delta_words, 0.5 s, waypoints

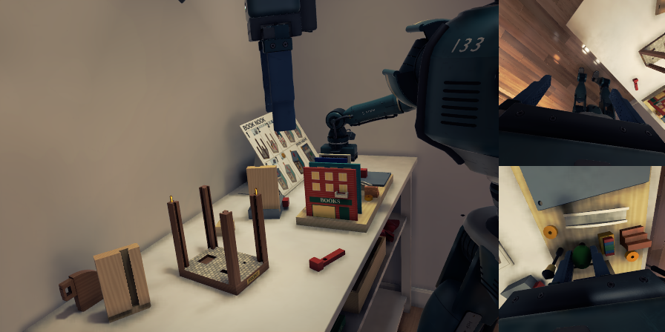R 257 467 1313, 0 100 1, 89 0 -46, 32. L 24 71 449, 0 100 0, -2 0 100, 110. Base. Camera 540, -3 28 96, 99 11 0

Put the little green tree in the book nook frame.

R up 44 close 32
